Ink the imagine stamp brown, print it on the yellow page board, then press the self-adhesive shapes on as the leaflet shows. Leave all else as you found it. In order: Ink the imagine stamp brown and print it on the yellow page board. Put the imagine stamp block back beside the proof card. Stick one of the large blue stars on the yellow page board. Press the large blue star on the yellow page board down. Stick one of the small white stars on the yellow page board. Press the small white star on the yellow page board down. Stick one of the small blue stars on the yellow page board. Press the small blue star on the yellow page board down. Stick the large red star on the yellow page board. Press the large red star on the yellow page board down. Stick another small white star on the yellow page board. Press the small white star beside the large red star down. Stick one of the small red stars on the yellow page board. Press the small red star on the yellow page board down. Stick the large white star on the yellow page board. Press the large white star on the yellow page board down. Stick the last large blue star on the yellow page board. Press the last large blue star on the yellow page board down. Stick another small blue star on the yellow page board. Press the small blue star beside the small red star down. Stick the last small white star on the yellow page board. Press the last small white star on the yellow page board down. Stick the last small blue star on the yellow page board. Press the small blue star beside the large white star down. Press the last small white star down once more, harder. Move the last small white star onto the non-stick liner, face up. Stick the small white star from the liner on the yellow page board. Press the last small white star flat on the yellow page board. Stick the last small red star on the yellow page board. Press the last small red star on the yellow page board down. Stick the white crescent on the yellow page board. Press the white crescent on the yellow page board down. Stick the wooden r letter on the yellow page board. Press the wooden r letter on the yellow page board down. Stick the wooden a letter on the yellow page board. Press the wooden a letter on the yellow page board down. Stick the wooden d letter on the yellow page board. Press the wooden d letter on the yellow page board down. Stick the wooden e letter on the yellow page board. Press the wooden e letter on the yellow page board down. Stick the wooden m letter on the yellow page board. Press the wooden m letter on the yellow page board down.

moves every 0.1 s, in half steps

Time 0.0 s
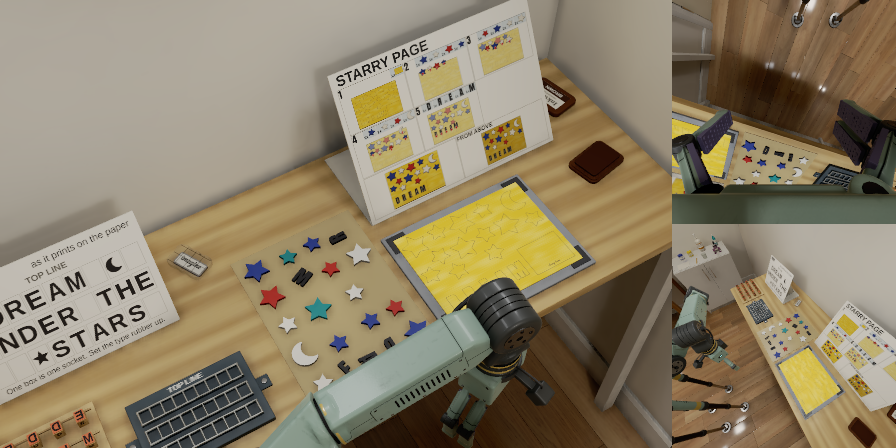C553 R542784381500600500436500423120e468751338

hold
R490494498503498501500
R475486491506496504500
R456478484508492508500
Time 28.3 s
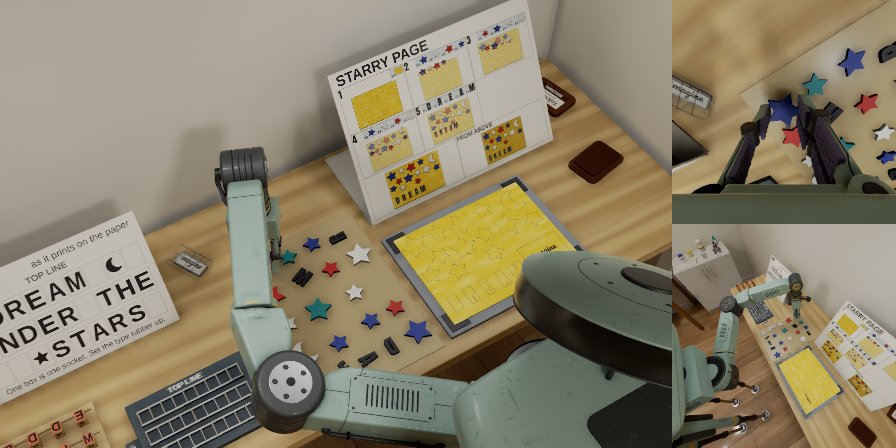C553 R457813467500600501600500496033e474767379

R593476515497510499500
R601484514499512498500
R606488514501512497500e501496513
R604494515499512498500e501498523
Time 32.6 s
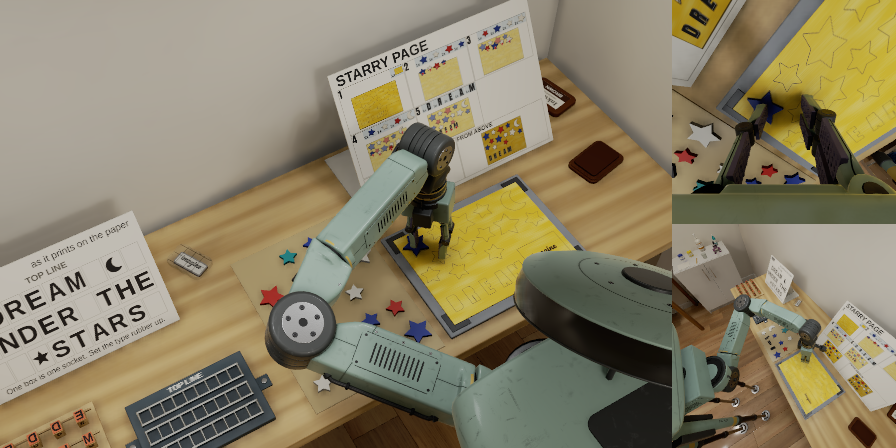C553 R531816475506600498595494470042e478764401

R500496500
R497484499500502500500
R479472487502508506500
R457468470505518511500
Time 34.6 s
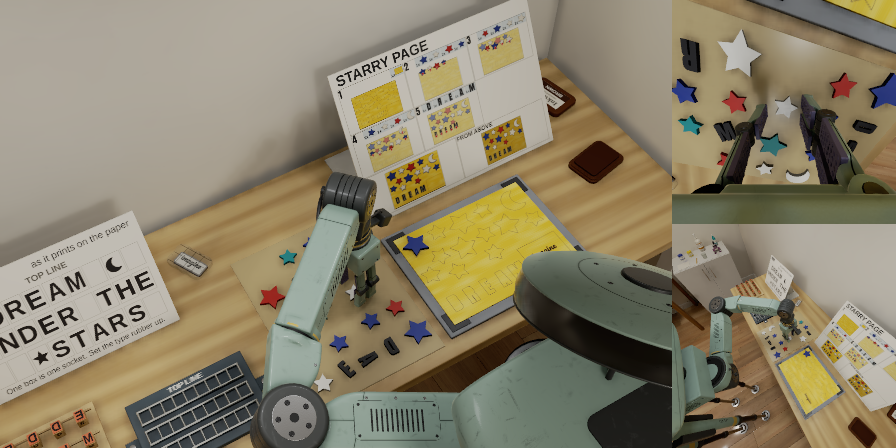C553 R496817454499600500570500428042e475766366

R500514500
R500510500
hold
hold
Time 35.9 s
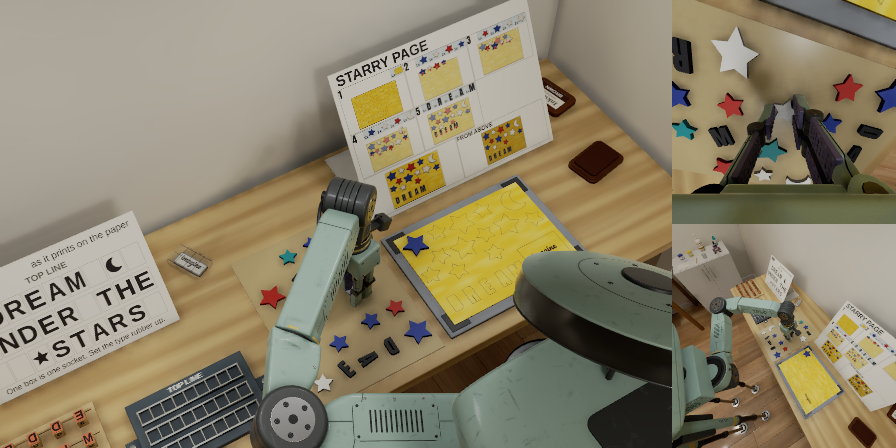C553 R496820454500600500570500428022e474767366

R500494500
R500482500
R509470507500498500500
R526460520
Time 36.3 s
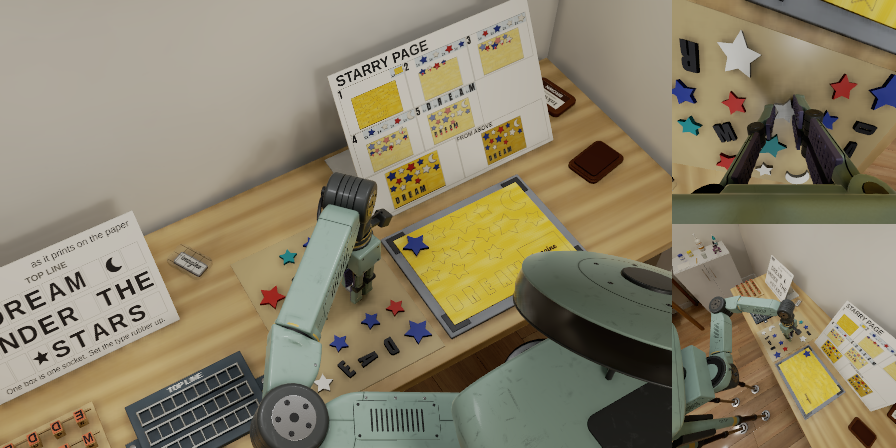C553 R497816454500600500570501429022e475765367

R544462538500496500500
R564472553499494498500
R577480563500494500500
R582488565500494500500
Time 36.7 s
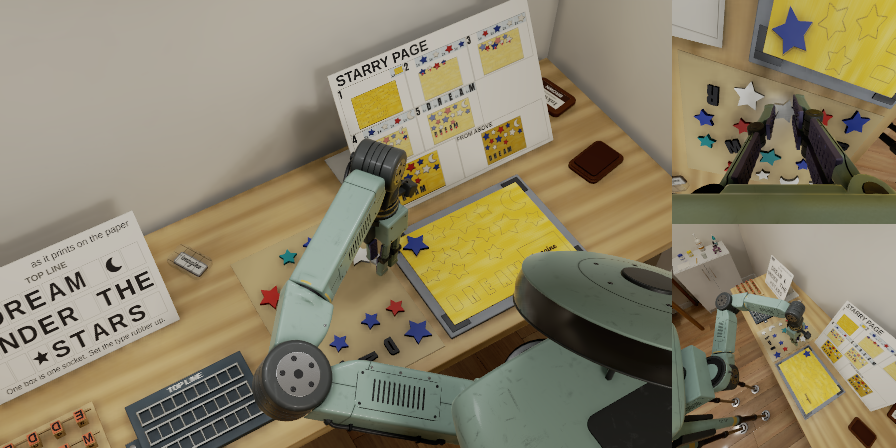C553 R508810463500600500572500431022e476758382

R581496564502494499500
R579504564502494499500
R572510559502494499500
R563514552502494499500
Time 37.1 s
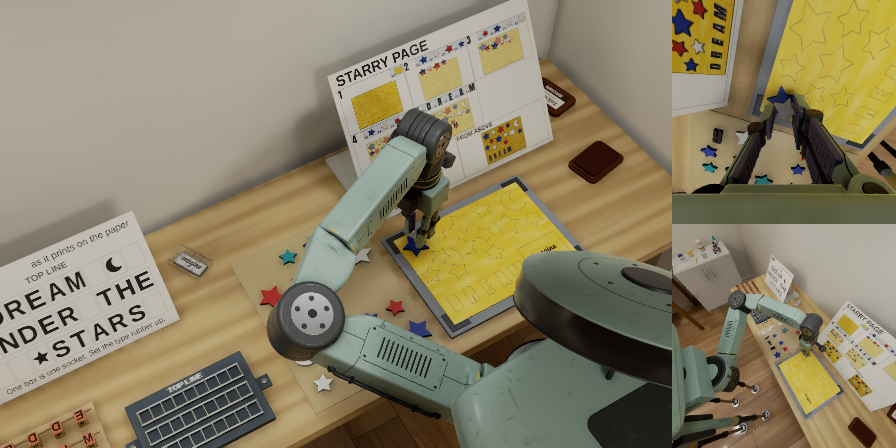C553 R527809478499600500576500435022e481755401

R549518540502496499500
R530522524
R514518512
hold
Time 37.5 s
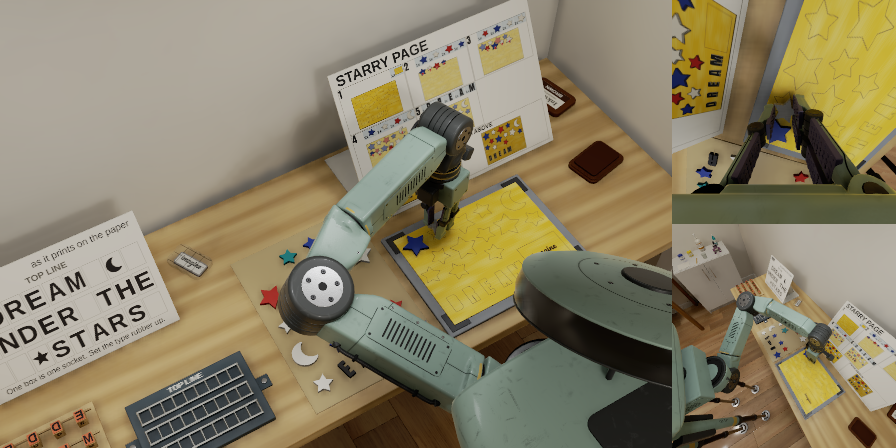C553 R535814484500600500577500436022e484755410

R500502500500498500500
hold
hold
R500504500
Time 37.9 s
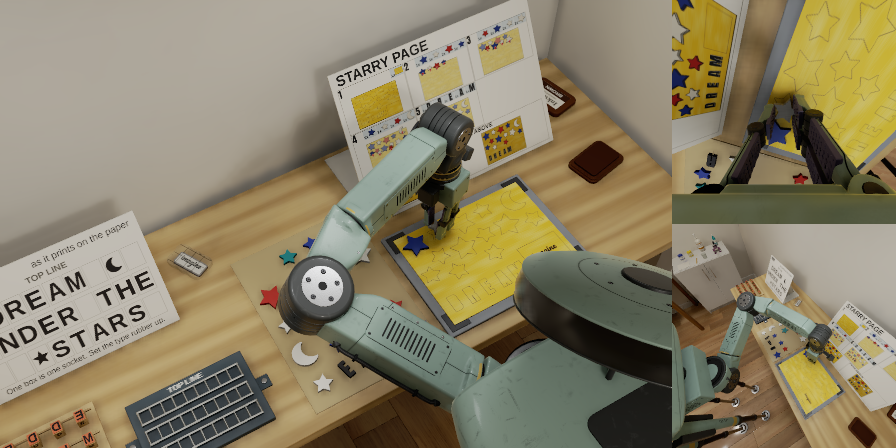C553 R535814484500600500577500437022e484755410

R500510500
R501516502
R501516502
R500512500
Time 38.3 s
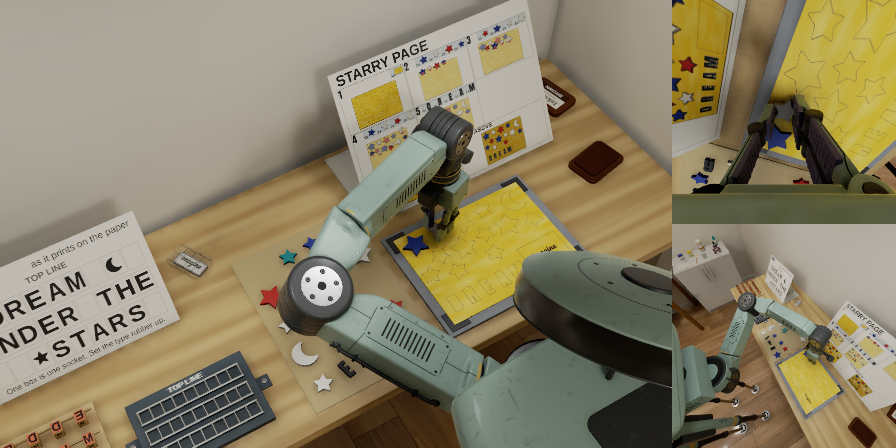C553 R535817485500600500577500437022e484756410

R499508498500498500500
hold
hold
R500502500500500500517
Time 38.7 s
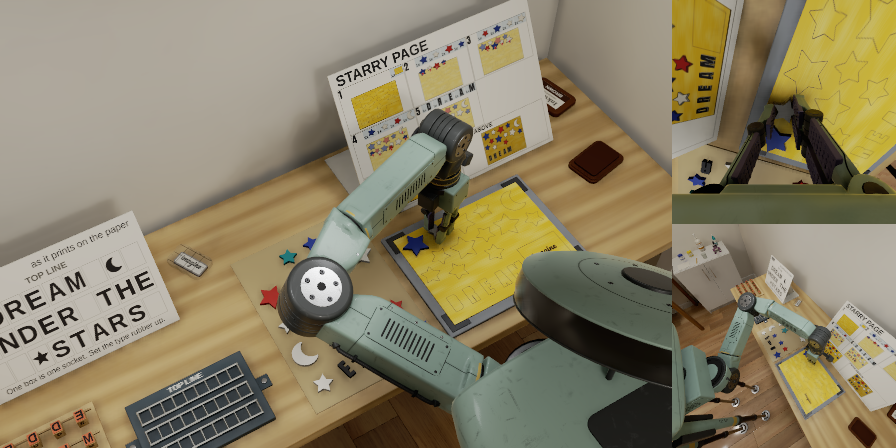C553 R535818485500600500578500437022e483757410

hold
hold
hold
hold
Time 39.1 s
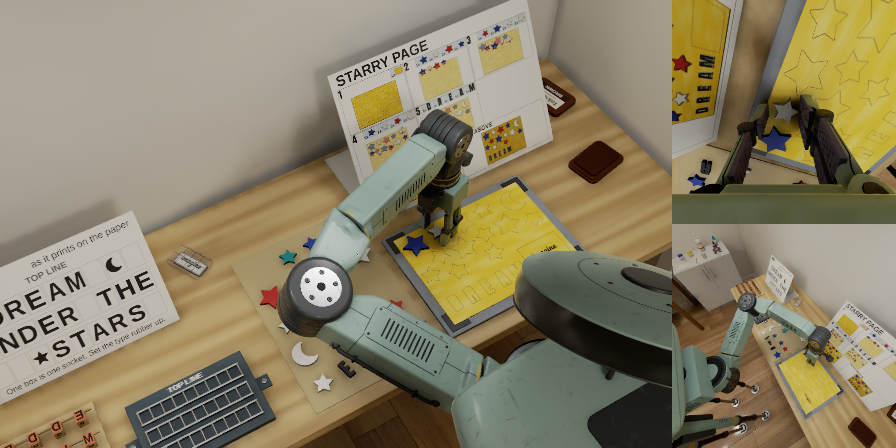C553 R535818485500600500578500437039e483757410

hold
R498498501
R500488500
R504480498499500498500
R520484485495500493500
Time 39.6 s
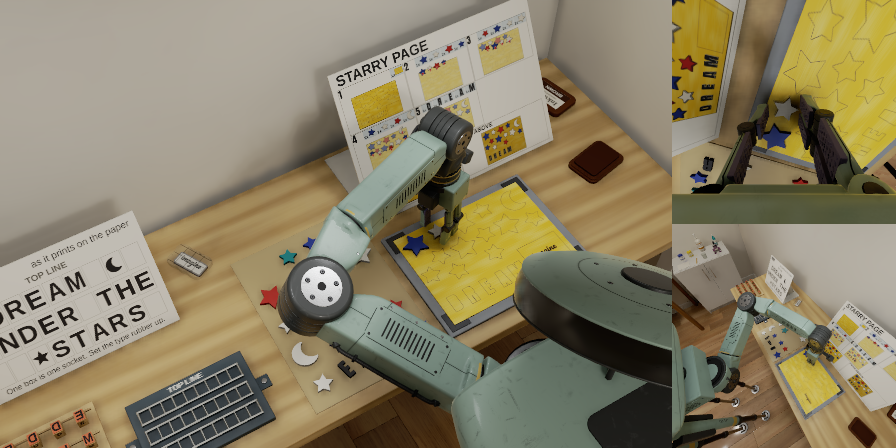C553 R535815484500600500578500437039e484756410

R532496473491500489500
R526508478
R508514492
R500510500
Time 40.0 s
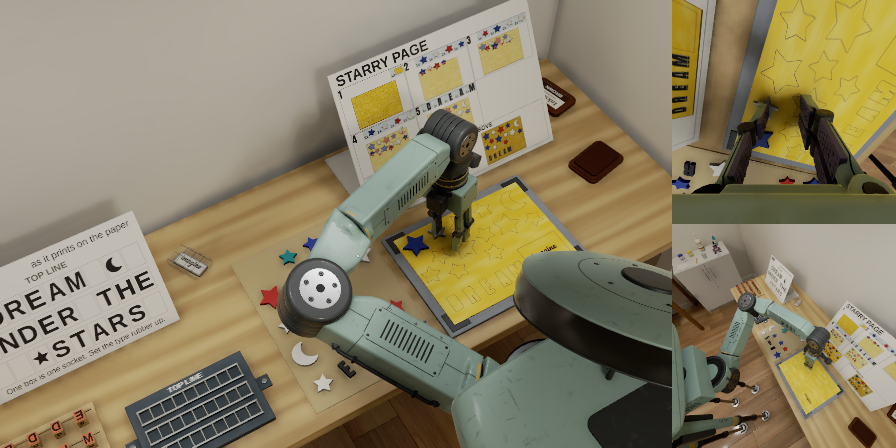C553 R540816481505600496578494437039e483757410

R500506500
hold
hold
R500496500
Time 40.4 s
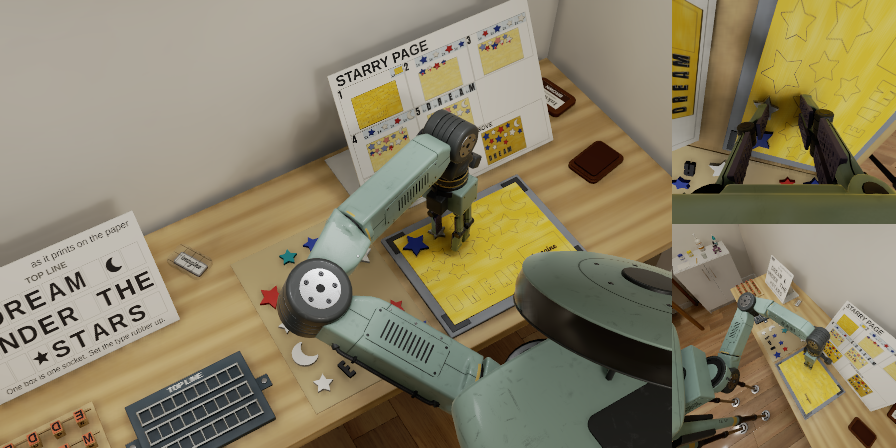C553 R540816481505600497578494437039e483757410

R496486500
R475472497504506505500
R450466495508510510500
R423472493506514508500
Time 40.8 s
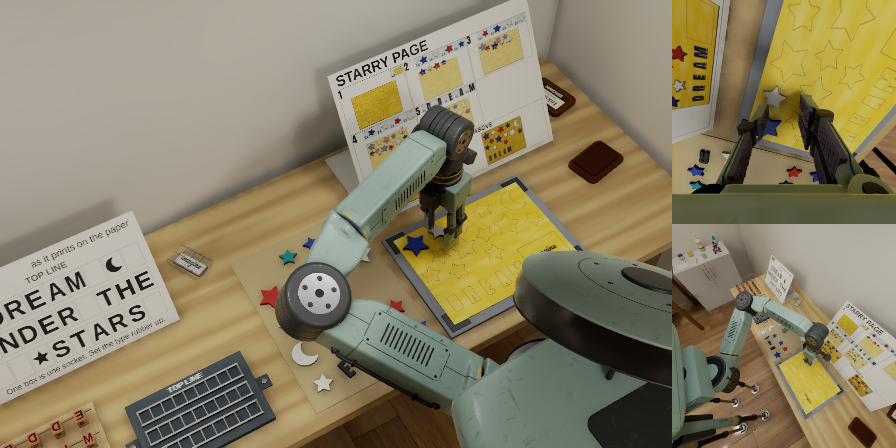C553 R534811480501600499575499434039e482755406

R402482494502518504500
R396492496500520500500
R392496496500520500500
R394500495500520500500
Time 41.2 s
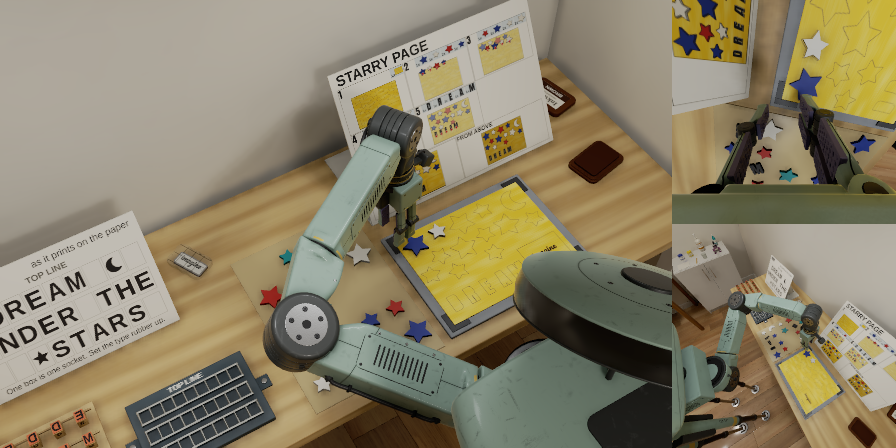C553 R512808479500600500565500424039e478758396

R394504495500520500500
R394508497501520502500
R398510500499518503500
R410514503499516503500
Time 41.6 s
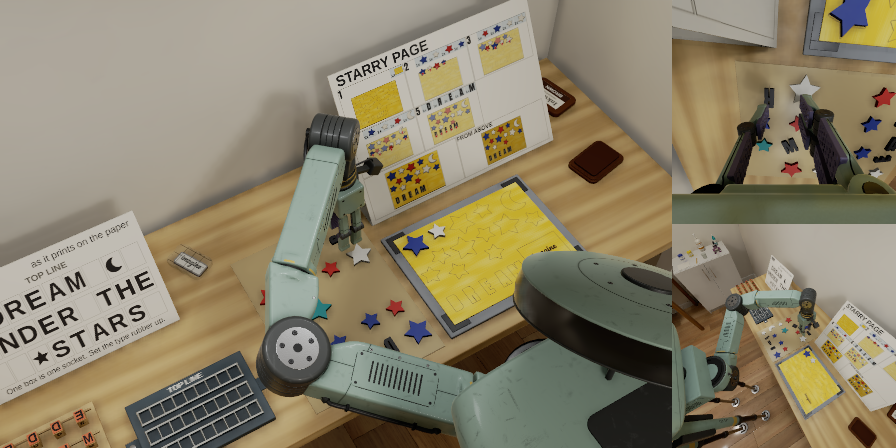C553 R489809478501600500553500415039e476763390

R424516506501512502500
R449518508501508502500
R470516511501504502500
R486510508
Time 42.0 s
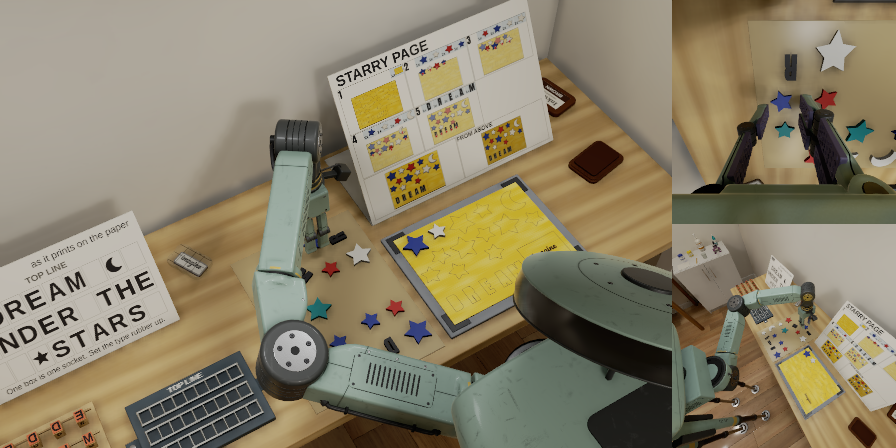C553 R477813480500600500547500412039e475766391

hold
hold
hold
R500510500
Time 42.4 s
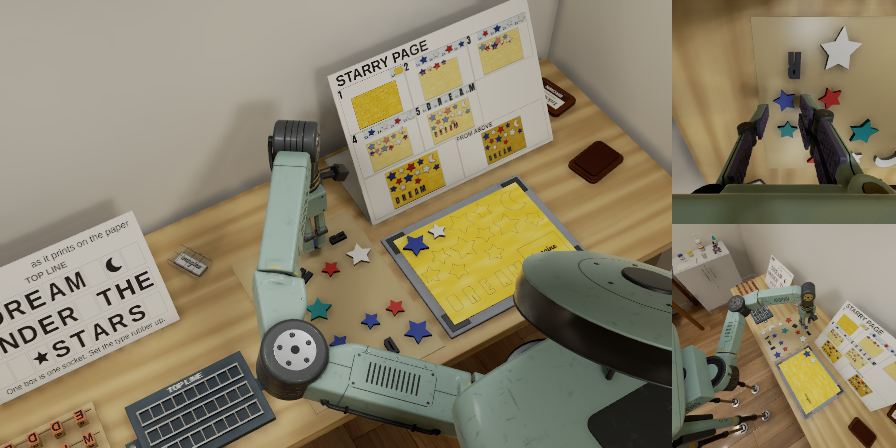C553 R476814480500600500547500412039e475766391

R502520499
R502524499
R500522500
R500516500
